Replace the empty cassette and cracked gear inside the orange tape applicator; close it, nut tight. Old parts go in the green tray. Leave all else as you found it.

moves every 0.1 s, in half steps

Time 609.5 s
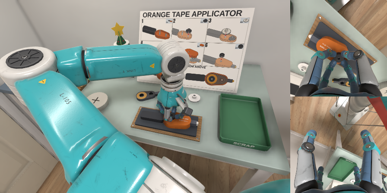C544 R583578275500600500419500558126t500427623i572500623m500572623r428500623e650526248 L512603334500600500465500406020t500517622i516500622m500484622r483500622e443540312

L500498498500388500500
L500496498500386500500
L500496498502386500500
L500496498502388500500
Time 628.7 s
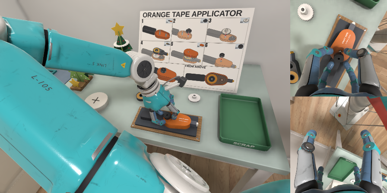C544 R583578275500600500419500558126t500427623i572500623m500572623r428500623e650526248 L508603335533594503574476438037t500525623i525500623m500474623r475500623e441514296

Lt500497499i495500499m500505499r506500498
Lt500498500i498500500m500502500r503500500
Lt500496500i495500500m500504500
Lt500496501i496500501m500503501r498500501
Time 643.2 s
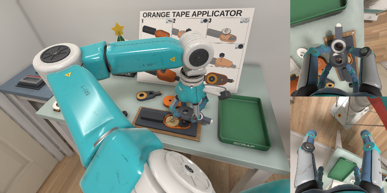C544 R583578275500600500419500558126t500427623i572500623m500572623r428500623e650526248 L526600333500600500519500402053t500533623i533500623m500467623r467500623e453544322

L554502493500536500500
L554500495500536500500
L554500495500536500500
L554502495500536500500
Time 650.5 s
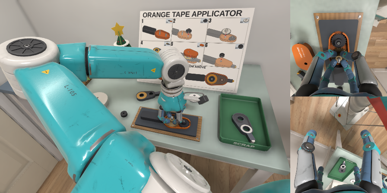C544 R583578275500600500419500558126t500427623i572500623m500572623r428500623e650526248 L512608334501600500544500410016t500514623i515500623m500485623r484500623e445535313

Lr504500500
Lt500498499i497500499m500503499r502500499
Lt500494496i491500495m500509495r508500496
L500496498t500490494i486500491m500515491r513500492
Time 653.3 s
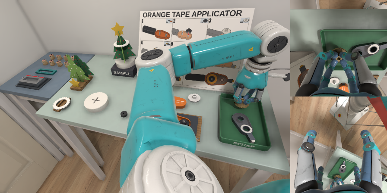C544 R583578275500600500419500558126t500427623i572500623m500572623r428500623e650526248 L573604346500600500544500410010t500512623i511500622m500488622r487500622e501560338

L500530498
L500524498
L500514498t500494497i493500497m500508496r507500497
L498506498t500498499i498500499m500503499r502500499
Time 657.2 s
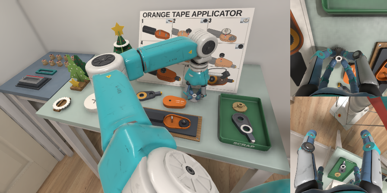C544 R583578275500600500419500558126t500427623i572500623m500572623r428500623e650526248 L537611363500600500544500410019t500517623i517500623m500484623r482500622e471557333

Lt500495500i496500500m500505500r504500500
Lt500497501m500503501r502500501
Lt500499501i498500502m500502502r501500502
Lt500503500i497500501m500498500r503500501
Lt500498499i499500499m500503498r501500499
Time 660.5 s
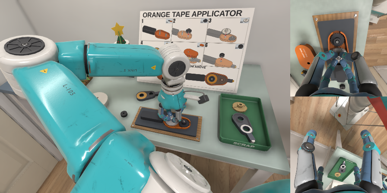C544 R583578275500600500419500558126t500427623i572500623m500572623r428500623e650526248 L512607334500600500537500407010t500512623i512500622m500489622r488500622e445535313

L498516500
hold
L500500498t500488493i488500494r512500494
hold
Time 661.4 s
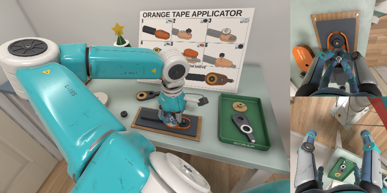C544 R583578275500600500419500558126t500427623i572500623m500572623r428500623e650526248 L512608334500600500538500407012t500513623i513500622m500487623r487500622e445536313

Lt500503500i503500500m500497500r497500500
Lt500503500i503500500r497500500
Lr498500500
Lt500502500i503500500m500497500
Lt500502500r499500500
L500484500i502500501r498500501
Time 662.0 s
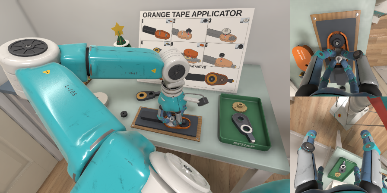C544 R583578275500600500419500558126t500427623i572500623m500572623r428500623e650526248 L512608334500600500538500407021t500517623i517500622m500483623r483500622e445536313

L498468500m500498501
L496454503500498500500
L492452510500494500500t500505500i505500500m500495500r495500500
L476470533500486500500t500513500i513500500m500487500r487500500
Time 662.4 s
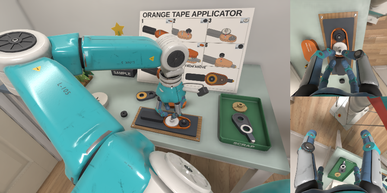C544 R583578275500600500419500558126t500427623i572500623m500572623r428500623e650526248 L511600336500600500540500409028t500521623i520500623m500480623r480500623e444532311

L462492555500480500500t500521500i521500500m500480500r479500500
L451504571500474500500t500517500i518500500m500482500r482500500
L446506578500470500500m500488500r488500500
L445506581500468500500
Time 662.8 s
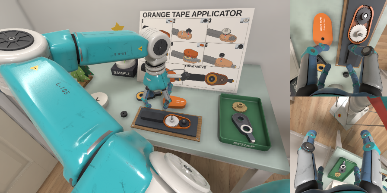C544 R583578275500600500419500558126t500427623i572500623m500572623r428500623e650526248 L500601352500600500558500419065t500540623i539500623m500461623r461500623e444530310

L445508581500468500500
L444508579500470500500i501500500
L449506571502472500500
L462504553502480502500
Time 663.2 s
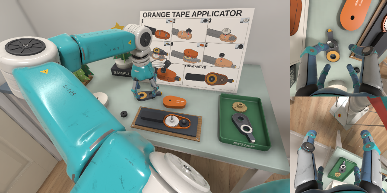C544 R583578275500600500419500558126t500427623i572500623m500572623r428500623e650526247 L489603369501600500574499433067t500540623i540500623m500460623r460500623e445535313

L474502534502486502500
L489500516
L497498505500498500500
hold
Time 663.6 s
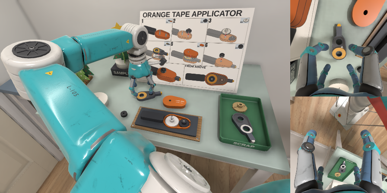C544 R583578275500600500419500558126t500427623i572500623m500572623r428500623e650526248 L487603372500600500577500436067t500540623i540500623m500460623r460500623e445537314

hold
L500506498
L500516498
L500526498
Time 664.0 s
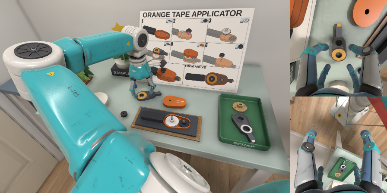C544 R583578275500600500419500558126t500427623i572500623m500572623r428500623e650526248 L487606372500600500577500436067t500540623i540500623m500460623r460500623e445538314

L502530498
L500526498
L500520498
L500510500
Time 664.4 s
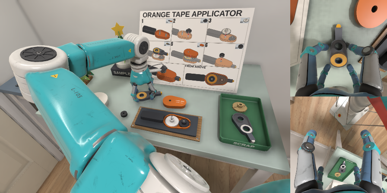C544 R583578275500600500419500558126t500427623i572500623m500572623r428500623e650526248 L488611372500600500577500436067t500540623i540500623m500460623r460500623e446540315

hold
hold
Lt500496500i496500500m500504500r504500500
Lt500492500i492500500m500508500r508500500
Lt500496500i494500499m500507499r506500499
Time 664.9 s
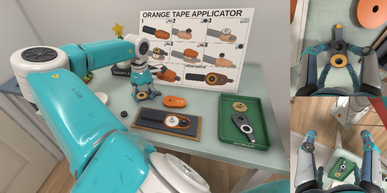C544 R583578275500600500419500558126t500427623i572500623m500572623r428500623e650526248 L488612372500600500577500436061t500537623i537500623m500463623r463500623e446541315

Lt500498500i497500500m500503500r503500500
Lt500499500i498500500m500502500r502500500
Lt500493498i492500498m500508498r508500498
Lt500489497i485500496m500515496r515500496
Lt500488497i483500495m500518495r518500495
L500496498
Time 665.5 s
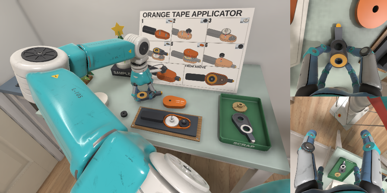C544 R583578275500600500419500558126t500427623i572500623m500572623r428500623e650526248 L488612372500600500577500436053t500533623i533500623m500467623r466500623e446541315

L500484498
L500468498
L504450491500502500500
L513444481500506500500
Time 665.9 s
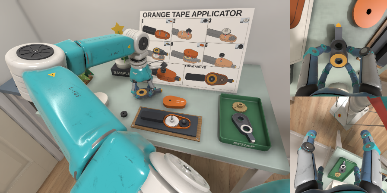C544 R583578275500600500419500558126t500427623i572500623m500572623r428500623e650526248 L488606371500600500577500436053t500533623i533500623m500467623r467500623e445538314

L527456460500512500500
L541476441500518500500
L552490426500524500500
L557494419500526500500
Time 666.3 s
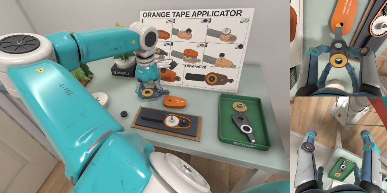C544 R583578275500600500419500558126t500427623i572500623m500572623r428500623e650526248 L494600362500600500570500429053t500533623i533500623m500467623r467500623e444532311

L559498417500526500500
L557498419500524498500
L556498421500524498500
L552498424500524500500
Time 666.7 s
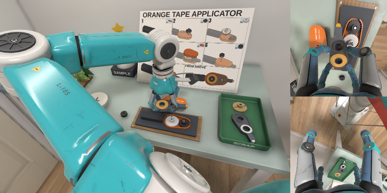C544 R583578275500600500419500558126t500427623i572500623m500572623r428500623e650526248 L508600342500600500553500415053t500533623i533500623m500467623r467500623e444532311

L540496443498518500500
L525496464498512498500
L511498484
hold
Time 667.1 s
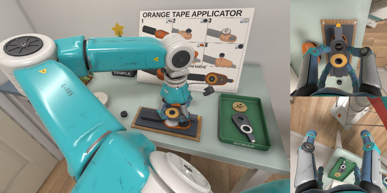C544 R583578275500600500419500558126t500427623i572500623m500572623r428500623e650526248 L514600334500600500545500410053t500533623i533500623m500467623r467500623e445535313

hold
hold
L496508499
L496516499
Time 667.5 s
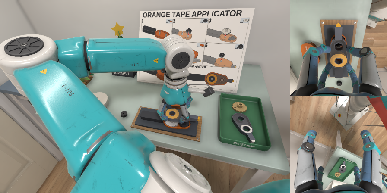C544 R583578275500600500419500558126t500427623i572500623m500572623r428500623e650526248 L514601334500600500545500411053t500533623i533500623m500467623r467500623e445535313

L496520499e502502502
L500518500e503502504
L500512500
L500508498
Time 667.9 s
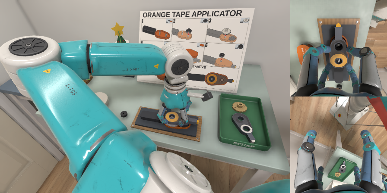C544 R583578275500600500419500558126t500427623i572500623m500572623r428500623e650526248 L514605334500600500545499411053t500533623i533500623m500467623r467500623e446535314

hold
hold
hold
L498502500
L498506500
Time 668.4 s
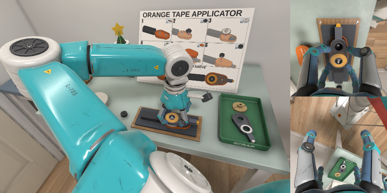C544 R583578275500600500419500558126t500427623i572500623m500572623r428500623e650526248 L514606334500600500545499411053t500533623i533500623m500467623r467500623e446536314

L500508500
L500506498t500492498i488501497m500512497r512501497
L500502498t500497499i496500499m500504499r504500499
Lt500501500i501500500m500499500r499500500
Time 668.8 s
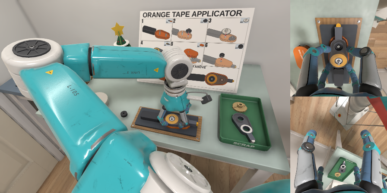C544 R583578275500600500419500558126t500427623i572500623m500572623r428500623e650526248 L514608334500600500545499411055t500534623i534500623m500465623r465500623e446537314

Lt500502500i502500500m500498500r498500500
Lt500503500i503500500m500497500r497500500
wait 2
Lt500501500i501500500
L500496498i501500500m500499500
L500482498t500501500
L498468500r499500500
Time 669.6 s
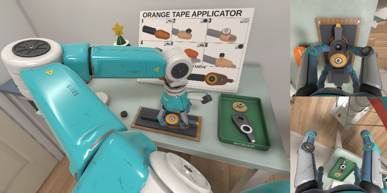C544 R583578275500600500419500558126t500427623i572500623m500572623r428500623e650526248 L514607333500600499545499411061t500537623i537500623m500463623r463500623e446536314

L500460508
L500460520t500505500i505500500m500495500r495500500
L501478547t500508500i508500500m500492500r492500500
L504500573
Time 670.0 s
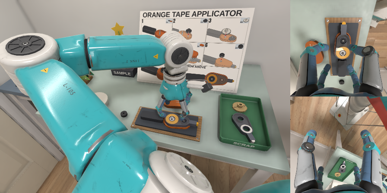C544 R583578275500600501419500558126t500427623i572500623m500572623r428500623e650526248 L514600339500600500545500411070t500542623i541500623m500459623r459500623e446535315

L505512587
L505512587
L503510567
L500506543
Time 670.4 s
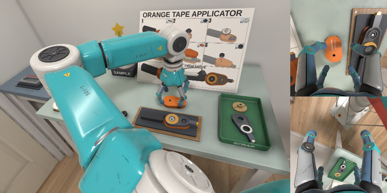C544 R583578275500600500419500558126t500427623i572500623m500572623r428500623e650526248 L516603356501600499545499411077t500546623i545500623m500455623r455500623e452544321

L500500520
L499498504
hold
hold
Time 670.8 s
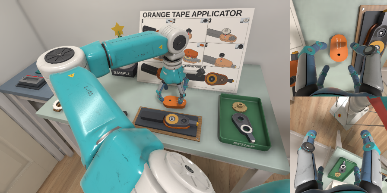C544 R583578275500600500419500558126t500427623i572500623m500572623r428500623e650526247 L516603359500600500545499410078t500546623i545500623m500455623r455500623e453545322

L500506498
L500518498
L500528498
L500530500
